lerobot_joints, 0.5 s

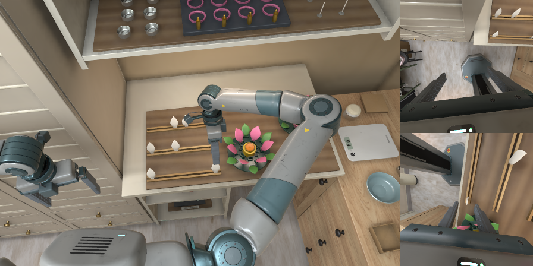R joints 107 56 -117 115 -67 85 -28, 447 -317 110, -36 5 -93, 92 -15 -36, 49. L joints 117 37 -78 137 -54 93 -77, 344 139 322, 0 0 -100, 0 -100 0, 128. Torso joints 719. Base. Camera -17 -174 1120, 50 -10 -86, -26 -97 -4
{"right_j1.pos": 107.2, "right_j2.pos": 56.2, "right_j3.pos": -116.6, "right_j4.pos": 114.6, "right_j5.pos": -67.4, "right_j6.pos": 85.3, "right_j7.pos": -28.2, "right_grip.pos": 39, "left_j1.pos": 117.4, "left_j2.pos": 37.2, "left_j3.pos": -77.9, "left_j4.pos": 136.6, "left_j5.pos": -54.2, "left_j6.pos": 92.8, "left_j7.pos": -77.2, "left_grip.pos": 100, "t1.pos": 719.1, "forward.pos": 0.0, "left.pos": 0.0, "turn_left.pos": 0.0}

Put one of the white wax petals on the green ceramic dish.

{"right_j1.pos": 106.2, "right_j2.pos": 56.6, "right_j3.pos": -116.0, "right_j4.pos": 114.7, "right_j5.pos": -67.9, "right_j6.pos": 84.8, "right_j7.pos": -28.2, "right_grip.pos": 39, "left_j1.pos": 117.3, "left_j2.pos": 37.2, "left_j3.pos": -77.9, "left_j4.pos": 136.8, "left_j5.pos": -54.4, "left_j6.pos": 92.7, "left_j7.pos": -77.1, "left_grip.pos": 100, "t1.pos": 720.6, "forward.pos": 0.0, "left.pos": -0.1, "turn_left.pos": 0.0}
